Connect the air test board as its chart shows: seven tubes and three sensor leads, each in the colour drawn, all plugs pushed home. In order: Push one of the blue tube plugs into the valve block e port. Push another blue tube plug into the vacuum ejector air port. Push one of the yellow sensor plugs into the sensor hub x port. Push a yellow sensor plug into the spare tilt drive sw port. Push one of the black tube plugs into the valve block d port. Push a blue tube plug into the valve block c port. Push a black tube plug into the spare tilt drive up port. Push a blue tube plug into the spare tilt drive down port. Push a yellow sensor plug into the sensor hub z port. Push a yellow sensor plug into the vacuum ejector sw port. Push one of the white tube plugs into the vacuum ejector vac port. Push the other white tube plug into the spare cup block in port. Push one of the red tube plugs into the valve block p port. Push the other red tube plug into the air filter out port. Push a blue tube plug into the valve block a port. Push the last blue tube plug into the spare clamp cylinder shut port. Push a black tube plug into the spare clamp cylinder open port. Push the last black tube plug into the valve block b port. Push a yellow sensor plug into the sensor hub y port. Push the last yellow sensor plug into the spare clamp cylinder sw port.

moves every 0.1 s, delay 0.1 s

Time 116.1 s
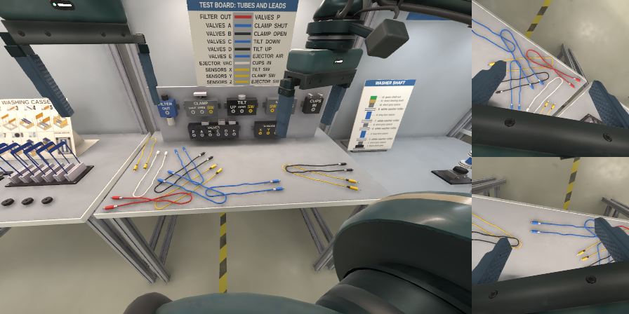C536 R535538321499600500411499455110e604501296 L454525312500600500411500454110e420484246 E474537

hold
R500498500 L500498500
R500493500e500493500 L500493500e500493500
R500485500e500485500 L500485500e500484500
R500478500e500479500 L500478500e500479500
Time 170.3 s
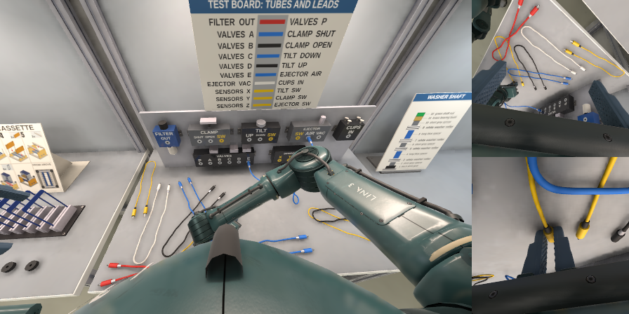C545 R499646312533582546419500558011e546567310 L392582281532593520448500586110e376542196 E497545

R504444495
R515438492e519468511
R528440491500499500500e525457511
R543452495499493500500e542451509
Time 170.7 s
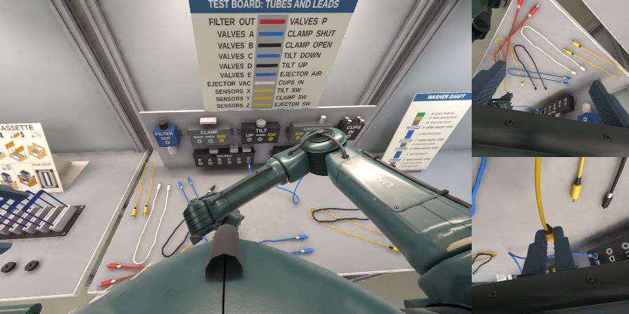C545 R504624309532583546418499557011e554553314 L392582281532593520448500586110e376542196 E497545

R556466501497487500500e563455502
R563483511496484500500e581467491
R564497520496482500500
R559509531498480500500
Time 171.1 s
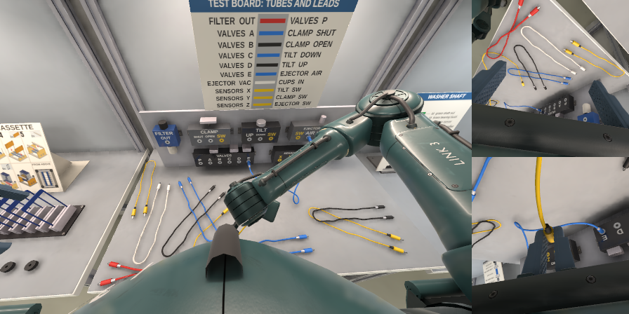C545 R524611311524584549410500544011e576540314 L392582281532593520448500586110e376542197 E497545

R551517539500480500500
R540523547502480500500e561510460
R531528553503481500500e542520467 Le501500500
R522532558504483499500
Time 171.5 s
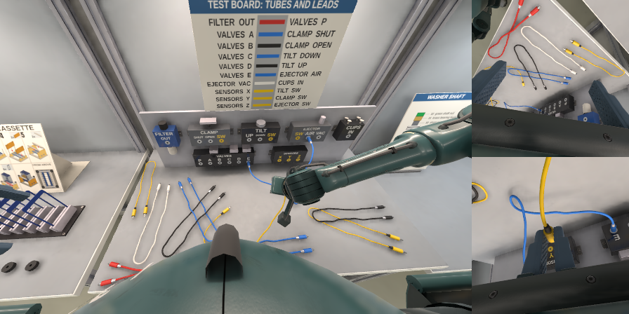C545 R546620330507584553401500513011e611541296 L392582281532593520448500586110e376542197 E497545

R512533560504486499500
R504529557502491500500e486510512
R500522550501495500500e481507516
R498513537501497500500e484504513
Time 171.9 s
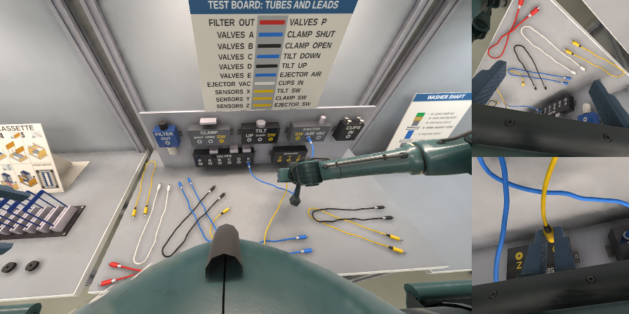C545 R551632352498582557400500496011e610545297 L392582281532593520448500586110e376542196 E497545

R497507523e488504509
R497502510e493502505
R498500503e497501502
Re499498501
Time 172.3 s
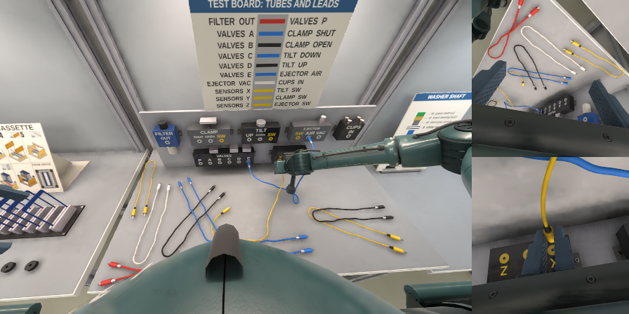C545 R550636363497582557400500494011e605546301 L392582281532593520448500586110e376542196 E497545

hold
hold
hold
hold
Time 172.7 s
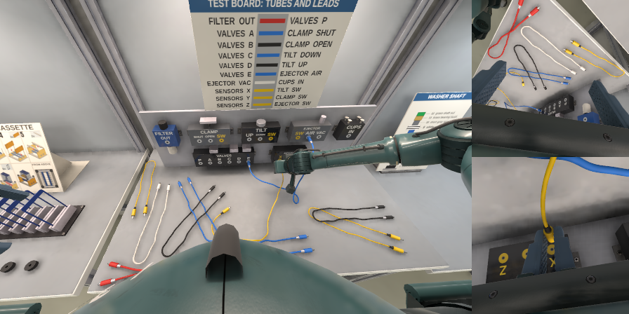C545 R550635363497582557400500494011e605545301 L392582281532593520448500586110e376542197 E497545

R502500506
R504499512
R504499515
R502499515500501501500e498504501
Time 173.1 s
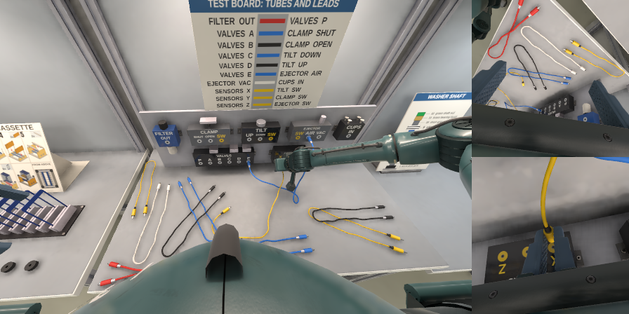C545 R551635367497582557400500494011e604545302 L392582281532593520448500586110e376542197 E497545

R501499513e499507500
R501500510e499506500
R501499509501500499500
R502499509
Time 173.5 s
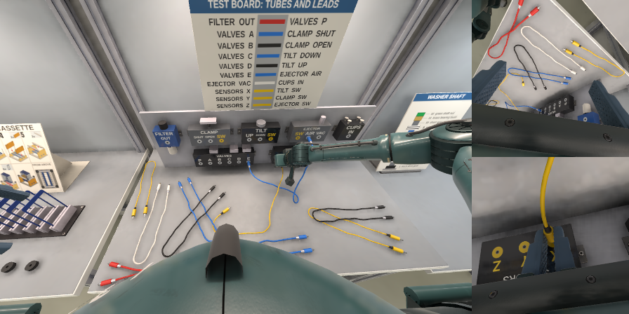C545 R551635371496582557400499494011e603547302 L392582281532593520448500586110e376542197 E497545

R503499511
R504498512502501500500
R504498514
R505498516503501499500
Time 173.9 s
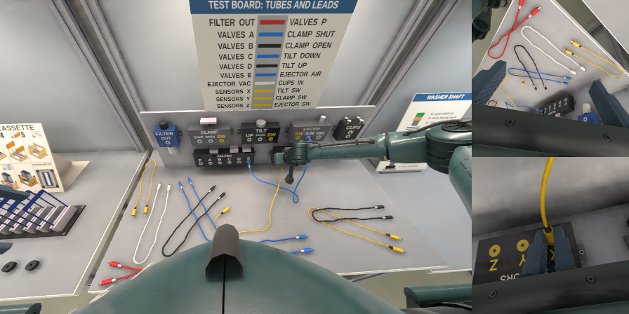C545 R551635373496582557400499494011e602547303 L392582282532593520448500586110e376542197 E497545

R506497516504502499500
R506497518504502499500
hold
hold
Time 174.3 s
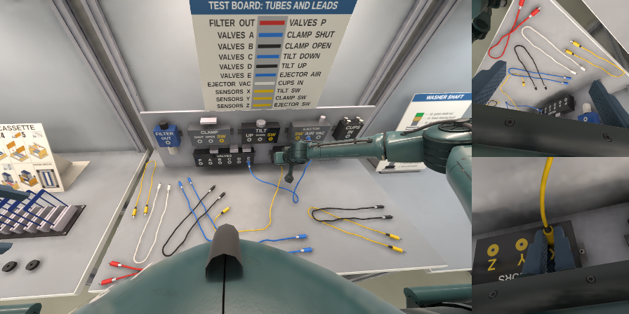C544 R551636374496582557400499494011e602548304 L392582282532593520448499586110e376542198 E497545

hold
R503498509503501499500
R501500502501501499517
R500500501
R500501500501500500500
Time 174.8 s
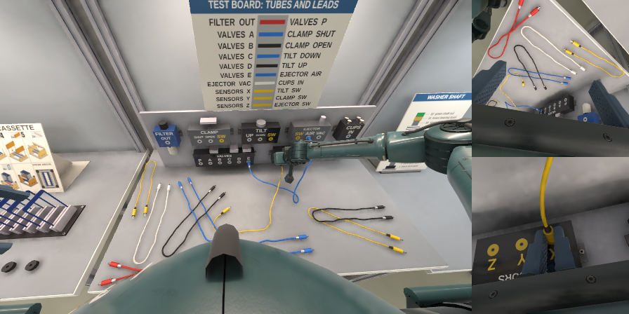C545 R551635373497582557400500494017e602548303 L392582281532593520448500586110e376542196 E497545

hold
R500499498
R500494493
R500488484
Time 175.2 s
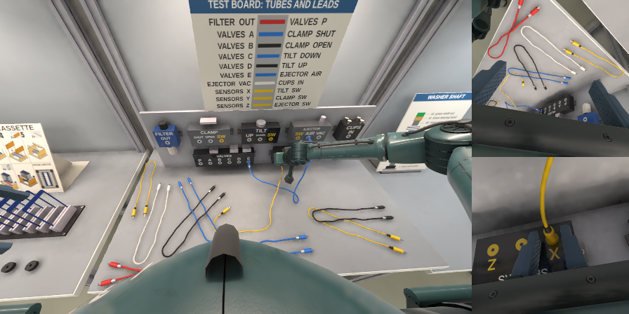C545 R551636373497582557400500494028e602548303 L392582281532593520448500586110e376542197 E497545

R500480469500501500500e518485488
R499474455499503500500
R496471445498506500500
R492472441496509500500
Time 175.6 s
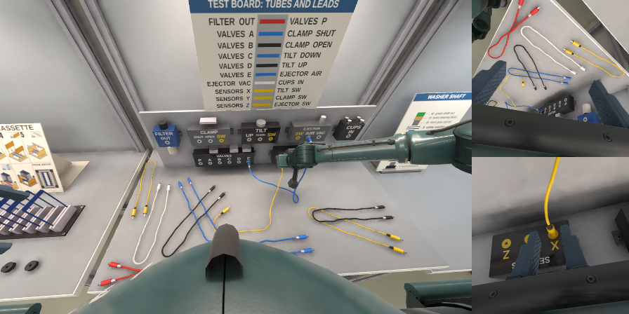C545 R551626358498582557400500497028e611542296 L392582281532593520448500586110e376542197 E497545

R485475441494512501500e503490498 Le499500500
R477478443493513501500e490490509
R468481446493514501500e475493521
R460485450493516501500
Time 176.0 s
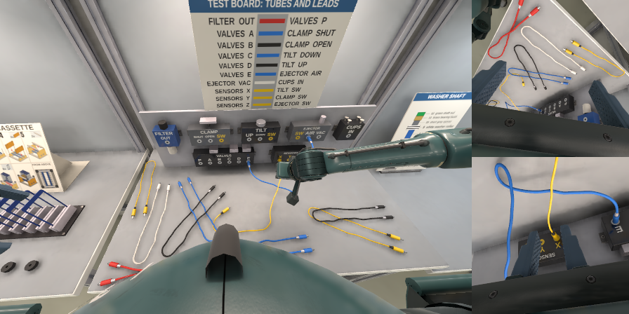C545 R546616337505586551401499511028e611539296 L392582281532593520448500586110e376542197 E497545

R451490457494517501500
R445495464495517501500e432512536
R441501474498518500500e422515531
R439506483501518499500e417519522
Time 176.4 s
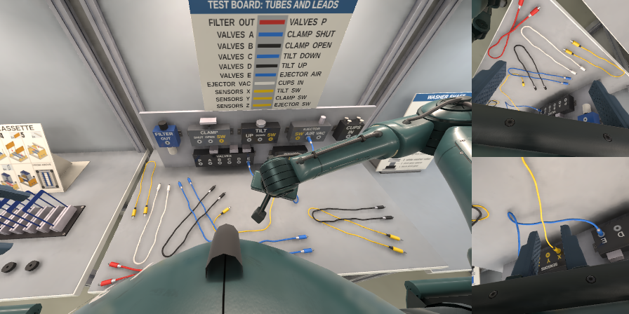C545 R527611318515590542406500534028e590541310 L392582281532593520448500586110e376542196 E497545

R439513493503519498500e418521512
R441520501505519497500e422523502
R448530510507519496500e429527493
R458539515508518495500e438529486
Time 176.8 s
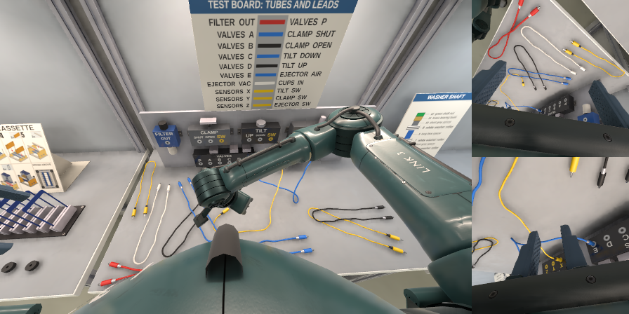C545 R499618314531587539421501562028e548553314 L392582281532593520448500586110e376542196 E497545

R474545515506514496500e455529484
R487545512503509498500
R496535508502504500500
R500523504501501500500
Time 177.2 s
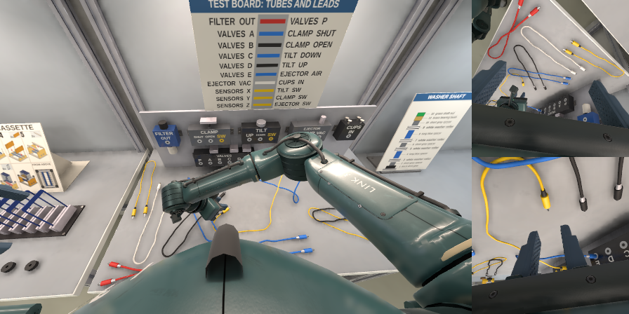C545 R489633318543582537434501576028e535562309 L392582281532593520448500586110e376542197 E497545

R501511502
hold
hold
hold
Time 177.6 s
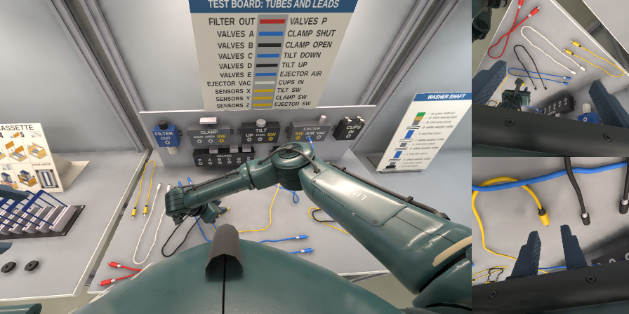C545 R489640319544582537435500576028e534565307 L392582281532593520448500586110e376542197 E497545

R503508500500501501500
R506516500499502501500
R507519501
R505518501
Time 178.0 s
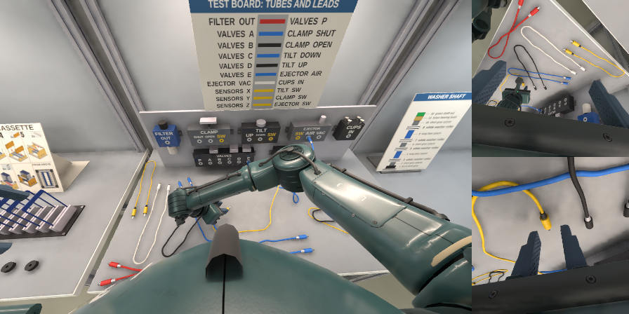C545 R490644319544582536437500577028e535568306 L392582281532593520448500586110e376542197 E497545

R503514500
R501509500501500500472
hold
hold
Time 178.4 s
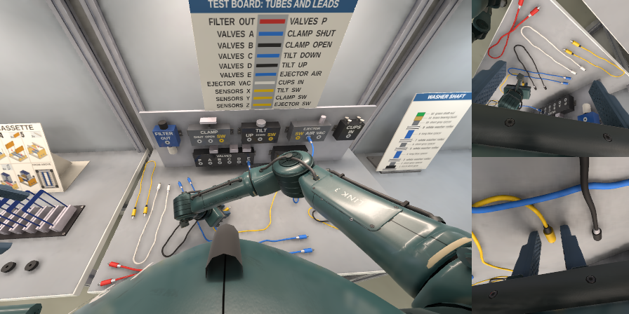C545 R491648319545582536437500578018e535571306 L392582282532593520448500586110e376542197 E497545

hold
hold
hold
R500503502
R500495502e501493503
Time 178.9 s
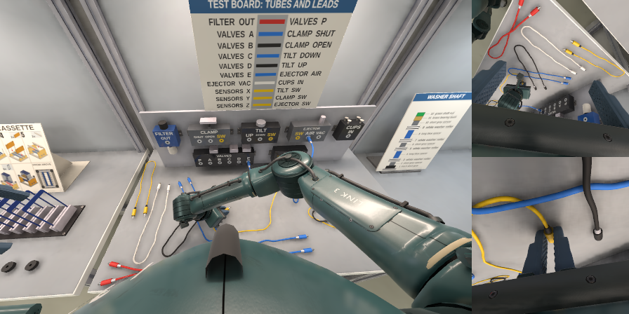C545 R491648319545582536437500578010e535571306 L392582282532593520448500586110e376542197 E497545

R500483501e504486507
R501462500499498501500e509477512
R504446500499495500500e516469515
R512438501498488501500e529460518
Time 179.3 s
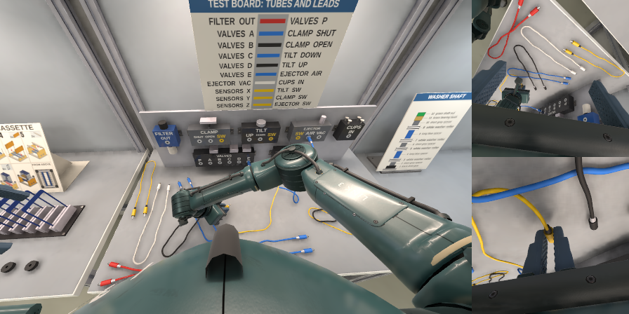C545 R491637319542583537435500576010e539561310 L392582281532593520448500586110e376541196 E497545

R522440501497482502500e541459517
R535448504497478502500e556459513
R547457506497476501500e567461506
R554465510497475500500e577463497 Le499499500
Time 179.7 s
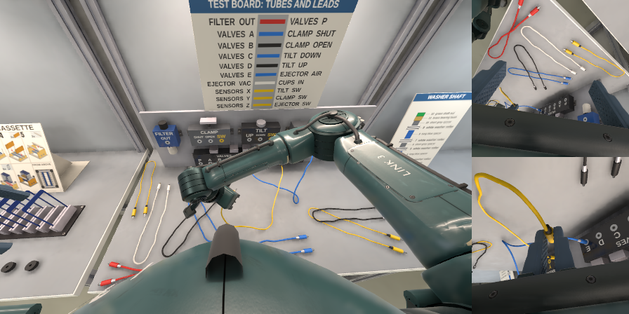C545 R503614321529585544417499555010e562545316 L392582281532593520448500586110e376542196 E497545

R557472515499475500500e583467486
R556477524502474499500 Le500503500
R552483534504474498500
R538492547504476498500
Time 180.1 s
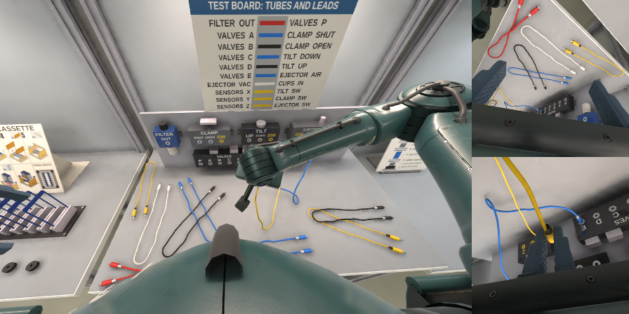C545 R523604328513585551403499525010e588535310 L392582281532593520448500586110e376541196 E497545

R524497558504479499500e537496476
R512503560503486499500e511499492
R504504553502493500500e496502503
R499504538e491502507
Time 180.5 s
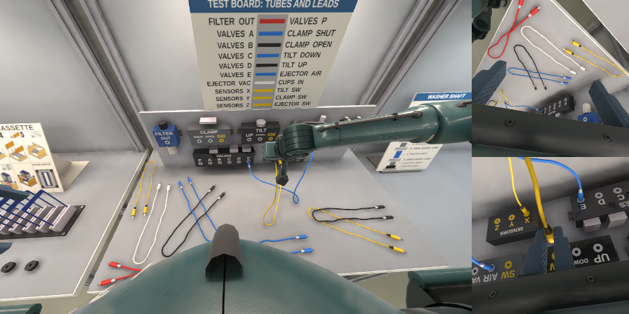C545 R535601350498582557400500496010e605532300 L392582281532593520448500586110e376542197 E497545

R499503523
R499503510
hold
hold
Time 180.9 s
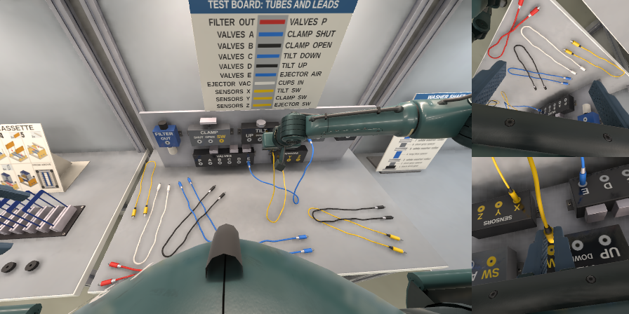C545 R534603362496582557400500494010e602533303 L392582281532593520448500586110e376542196 E497545

hold
hold
R502499506
R505499512499500500500
R505499514
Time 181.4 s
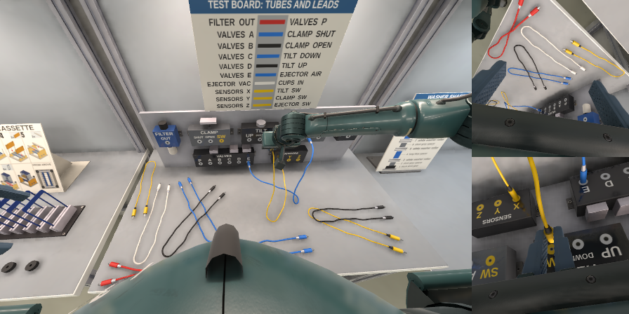C545 R535603363496582557400500494010e602533303 L392582281532593520448500586110e376542196 E497545

R504499513
R502499512
R500499511
R500499510
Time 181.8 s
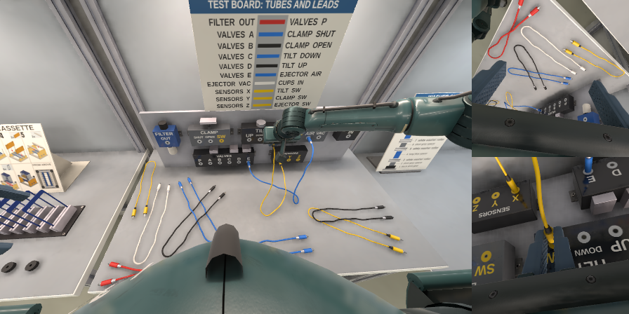C545 R536603369496582556400500494010e602534303 L392582281532593520448500586110e376542196 E497545

R501499510
R502498511502501500500
R503498512
R504498514
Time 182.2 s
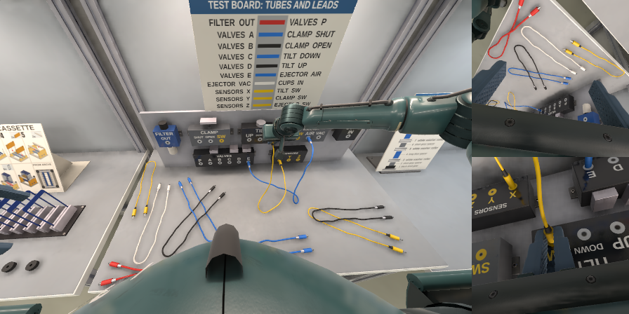C545 R536603372496583556400499494010e600534305 L392582282532593520448500586110e376542197 E497545

R504497515503501499500
R505497516
R505497518505502500500e496497502
R506497519505502500500e496497502
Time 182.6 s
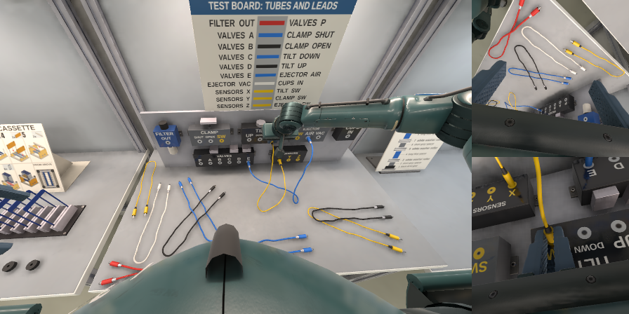C544 R536603373496583555400500494010e599534306 L392582282532593520448499586110e376542198 E497545

Re498499501
hold
hold
R503498510504501500500 L508501509499500500460
R501500502502501500518 L518502517499500500460
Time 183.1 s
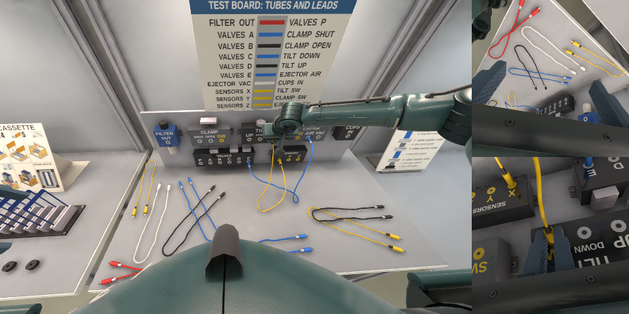C544 R536603373496584555400500494010e599533306 L392582282532593520448499585110e376542199 E497545

R500500500 L533504528500499499460
R500499499 L545505534500497498460
R500495493 L552507539501496498460
R501489483500498500500 L556508541501496498460
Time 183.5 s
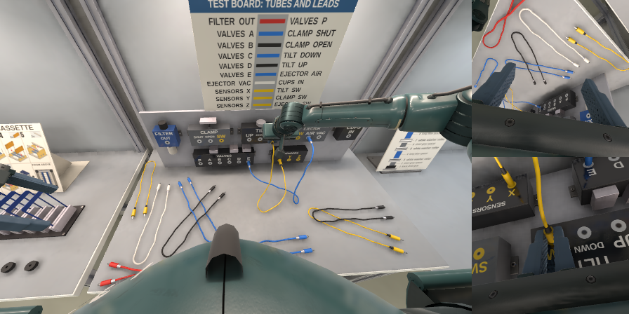C545 R536602371496583556400500494016e600532304 L407583293533592520446501584079e370540213 E497545

R502483466496489499500 L558511540501496498460
R504478451492478498500 L558512540501496498463
R507477442489468497500e536484466 L558515539502495498500
R513478440488461495500 L557517538502495498500e510504569
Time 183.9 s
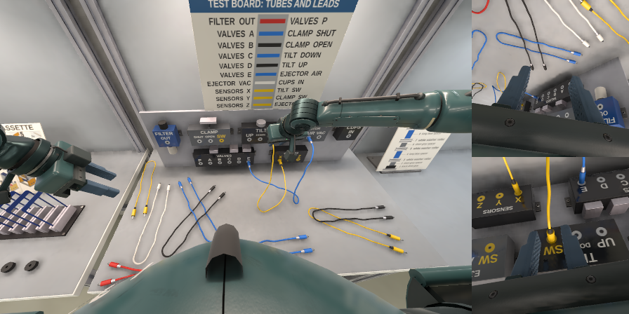C545 R537594356487587548404501473028e612527294 L430588311533591523441501581043e368541241 E497545

R522480441490459495500 L557520537502494498500e517506567
R530482443494460497500 L557523536502494498500e522508564
R538484447497465499500 L557528532503494497500e528512559
R544486451499471499500 L555532530503493497500
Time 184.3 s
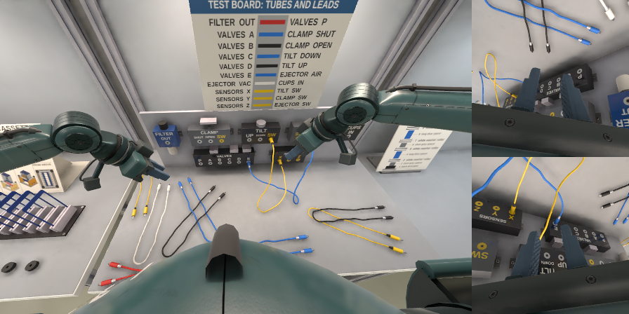C545 R548586331471592526434500425028e629529272 L454598326534590528435501576028e378545268 E497545

R549489455499478499500 L552538526504493496500
R553493458499485500500 L549543522504492496500
R556495461499492500500 L544550515505492496500
R557497463 L538555508505492496500
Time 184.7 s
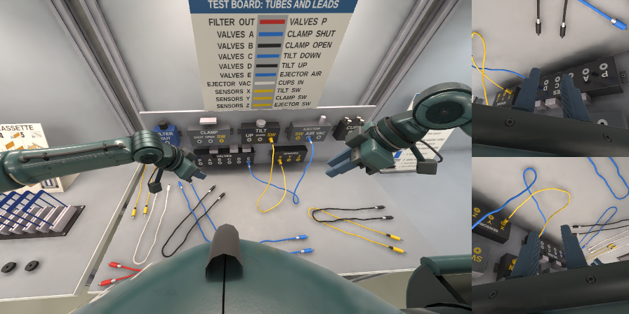C545 R570582314466592516457500410028e637542244 L476614336535586537427501568028e392557285 E497545

R558499465e496534439 L526556500505494496500
R558501467e491532446 L515551496504495497500
R554502471e489526456 L505538495
R547503475e489518468 L501524497
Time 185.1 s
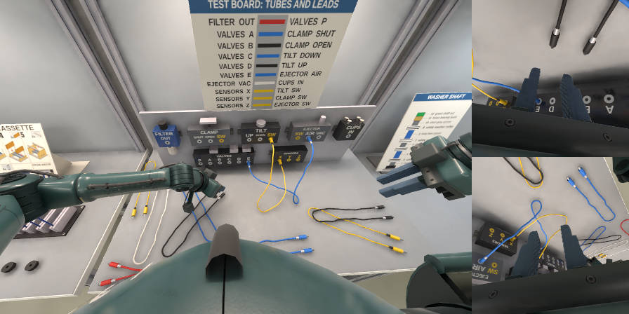C545 R591581302466593516458500409028e635552225 L486634337536582544422501562028e399570286 E497545

R534503483 L499511499
R521502490
R510501495 L499501500
R504501498500500500500
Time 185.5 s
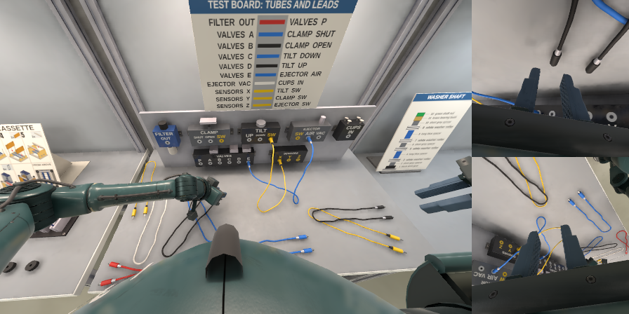C545 R606582294466593516458500409028e632558215 L487640336536582545421500562028e400573285 E497545

hold
hold
L500508502498500502500
L500516504497499503500
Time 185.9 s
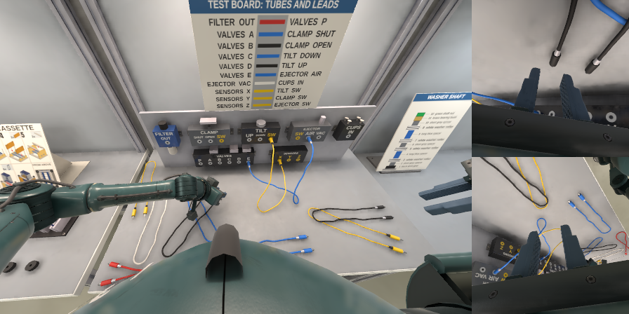C545 R607582294466593516458500409028e632558215 L486641336535582545421500562028e401574285 E497545

L500519504
L500518503499500501500e506505502
L500514502e504503502
L500508501500500500472e502502501
